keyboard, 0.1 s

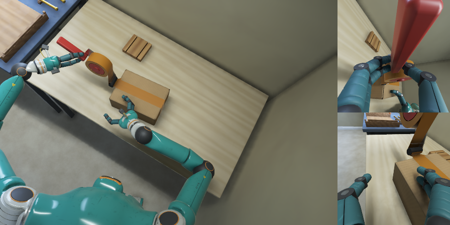R -129 1099 366, -56 50 66, 70 -13 70, 101, tips 0 -59 146, 12 58 147, -12 59 146. L -290 983 559, 83 24 50, 38 -90 -21, 16, tips 0 21 147, 12 -12 145, -12 -12 145. Base. Camera 1991, 10 95 30, 99 -11 0

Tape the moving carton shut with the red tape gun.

R> x14 middle 0 -1 1 L> a2 f12 w1 k1 l3 x15
